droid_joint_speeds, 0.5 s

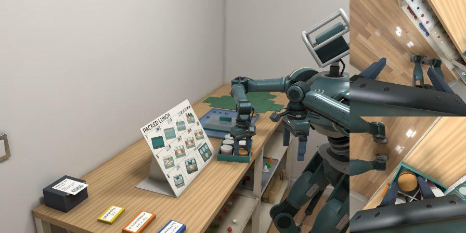R joints 86 26 -93 107 -95 87 -29, 402 -54 47, 1 -1 -100, 94 35 1, 51. L joints 113 77 -88 122 -72 108 -132, 336 328 220, 0 0 -100, 0 -100 0, 110. Torso joints 379. Base. Camera 841 1389 751, -8 -94 -34, -99 10 -3

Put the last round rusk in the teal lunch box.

[0.07, 0.03, 0.06, 0.03, 0.09, 0.07, 0.00, 0.40, 0.00, 0.00, 0.00, 0.00, 0.00, 0.00, 0.00, 0.00, 0.000, 0.000, 0.000, 0.000]
